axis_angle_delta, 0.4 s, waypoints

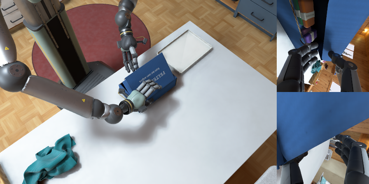R 662 -51 920, 16 89 -42, -9 44 89, 69, tips 0 -45 145, 23 42 147, 0 42 146, -23 43 146. L 523 -6 949, 70 -58 -42, 44 -11 89, 28, tips 0 24 145, 23 -22 147, 0 -22 146, -23 -22 146. Base. Camera 941 -458 1841, -32 36 -88, 79 61 -4

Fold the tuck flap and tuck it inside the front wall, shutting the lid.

right position: -0.5 0.4 -0.2; rotation: -0.08 -0.79 0.61 5.0; gripper: 7.0; thumb: 0.0 0.0 0.0; index: 0.0 0.0 0.0; middle: 0.0 0.0 0.0; ring: 0.0 0.0 0.0
left position: -0.2 0.1 -0.7; rotation: 0.41 0.87 0.28 7.6; gripper: 2.5; thumb: 0.0 -0.3 0.0; index: 0.0 0.0 0.0; middle: 0.0 -0.1 0.0; ring: 0.0 0.0 0.0
base: 0.0 0.0 0.0
